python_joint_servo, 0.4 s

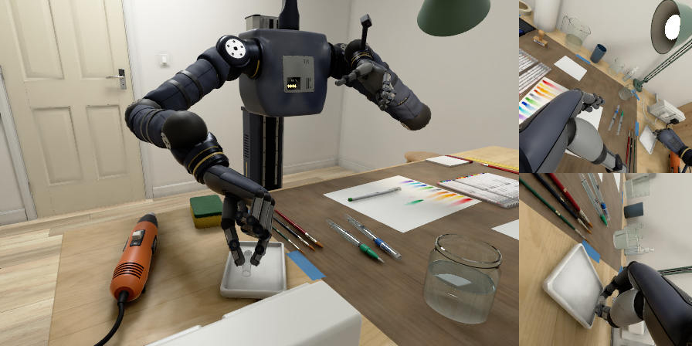R joints 29 58 -24 82 79 -44 -72, 632 -447 791, 53 -28 -80, 52 85 4, 1, tips 15 35 125, 16 56 125, 7 45 63, -11 42 56, -22 41 51. L joints 53 21 -53 143 24 -99 138, 427 -34 1009, 29 -86 -42, -87 -42 26, 96, tips 15 12 123, 21 -106 124, 4 -106 125, -13 -107 122, -28 -104 102. Torso joints 588. Camera 975 -616 1043, -83 46 -31, 48 88 0
right.servo_j([0.506, 1.015, -0.425, 1.436, 1.382, -0.770, -1.252])
right.gripper.move(0.001)
right.move_thumb(0.015, 0.035, 0.125)
right.move_index(0.016, 0.056, 0.125)
right.move_middle(0.007, 0.045, 0.063)
right.move_ring(-0.011, 0.042, 0.056)
right.move_little(-0.022, 0.041, 0.051)
left.servo_j([0.929, 0.375, -0.921, 2.493, 0.415, -1.735, 2.401])
left.gripper.move(0.096)
left.move_thumb(0.015, 0.012, 0.123)
left.move_index(0.021, -0.106, 0.124)
left.move_middle(0.004, -0.106, 0.125)
left.move_ring(-0.013, -0.107, 0.122)
left.move_little(-0.028, -0.104, 0.102)
torso.move(0.588)

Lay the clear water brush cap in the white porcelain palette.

right.servo_j([0.491, 1.006, -0.425, 1.425, 1.383, -0.754, -1.265])
right.gripper.move(0.000)
right.move_thumb(0.016, 0.044, 0.122)
right.move_index(0.017, 0.047, 0.122)
right.move_ring(-0.011, 0.043, 0.056)
right.move_little(-0.022, 0.041, 0.052)
